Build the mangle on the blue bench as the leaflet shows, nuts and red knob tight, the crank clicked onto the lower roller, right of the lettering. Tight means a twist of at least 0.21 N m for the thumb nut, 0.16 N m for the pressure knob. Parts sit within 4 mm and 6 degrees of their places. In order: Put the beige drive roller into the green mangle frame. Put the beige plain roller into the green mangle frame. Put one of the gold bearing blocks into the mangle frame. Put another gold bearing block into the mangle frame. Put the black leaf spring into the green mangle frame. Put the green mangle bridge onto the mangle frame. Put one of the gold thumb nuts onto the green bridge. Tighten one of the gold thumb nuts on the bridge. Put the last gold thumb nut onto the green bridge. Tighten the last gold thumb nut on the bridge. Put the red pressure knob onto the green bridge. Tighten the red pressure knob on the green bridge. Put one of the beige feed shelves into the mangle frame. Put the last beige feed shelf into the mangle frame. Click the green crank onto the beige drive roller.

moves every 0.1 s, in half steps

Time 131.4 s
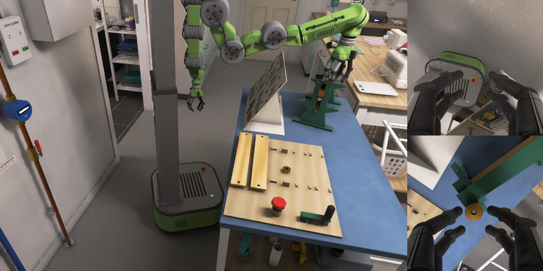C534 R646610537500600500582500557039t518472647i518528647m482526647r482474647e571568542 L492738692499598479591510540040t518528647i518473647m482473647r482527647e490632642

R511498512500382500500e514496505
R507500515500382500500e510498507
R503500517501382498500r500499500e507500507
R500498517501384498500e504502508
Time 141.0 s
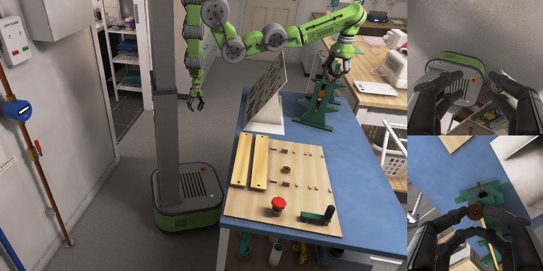C534 R646610543499600500436500577021t519482646i518519646m482505642r482495642e573570545 L492738692499598479591510540040t518528647i518473647m482473647r482527647e490632642

R509498487501620498500t500517493i500474488m500489494r500511494e509498491
R506498485501622498500t500516494i500475490m500490495r500510495e507500490
R502500484500620500500t500516494i500477491m500491496r500509496e503500492
R499500484500620500500t500515494m500492496r500508496e500500493
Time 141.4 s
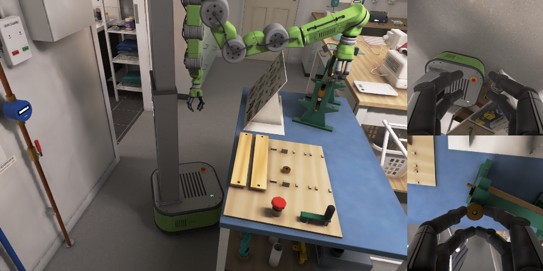C534 R647610540499600500519500598022t519481647i518519646m482506642r482494642e574570543 L492738692499598479591510540040t518528647i518473647m482473647r482527647e490632642

R494500484500622500500i500479491e496502492
R490500486500620500500t499514494i500481492m500494497r500506497e493504493
R488500486500620500500i500482493e489506495
R485500490500622500500e486506495
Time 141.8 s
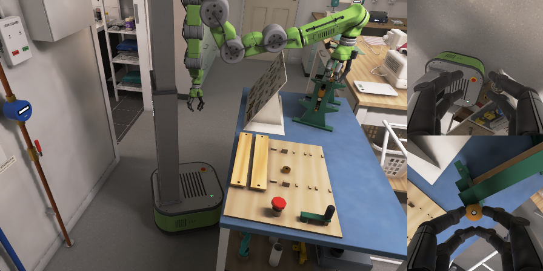C534 R645610537500600501587500549022t518480647i518518646m482506642r482494642e573571542 L492738692499598479591510540040t518528647i518473647m482473647r482527647e490632642

R483500493498622499500t500518494i500479492m500491496r500509496e484506498
R481500496498622499500t500520492i500476490m500488494r500512494e483508500
R480500501500620500500t500516494i500481492m500490495r500510495e483506500
R482500505500620500500t500505499i500493498m500497499r500503499e486506502
